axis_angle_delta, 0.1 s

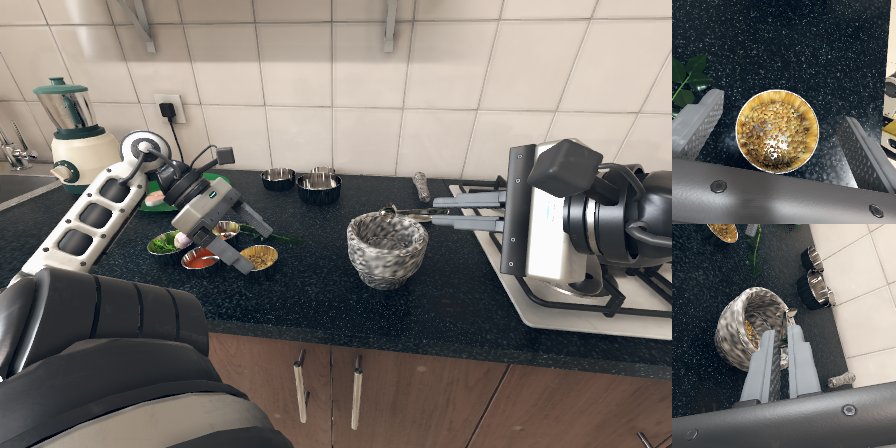R 370 216 183, 1 92 -39, 38 35 85, 8. L 233 468 54, 50 -46 -74, -68 -73 0, 95. Camera 95 71 337, 53 67 -51, 79 -62 0

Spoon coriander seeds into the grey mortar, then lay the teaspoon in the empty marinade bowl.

right position: 0.1 0.2 0.5; rotation: 0.18 0.97 -0.17 15.4; gripper: 0.0
left position: 1.8 -2.2 3.2; rotation: 0.04 0.06 -1.00 6.2
